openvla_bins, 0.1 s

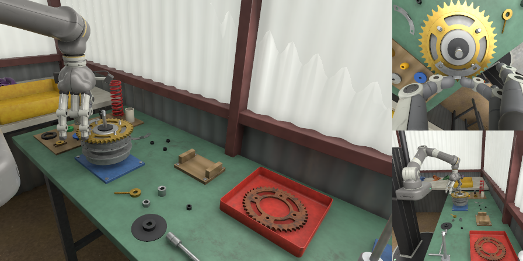R -356 -32 818, -4 90 43, 6 43 -90, 10, tips 0 -19 158, 30 95 176, 0 15 160, -30 94 177. Base. Camera 1243, 5 -90 -44

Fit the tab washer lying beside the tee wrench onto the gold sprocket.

128 129 129 128 128 128 0 128 128 128 128 128 128 128 128 128 128 128 128 128 128 128
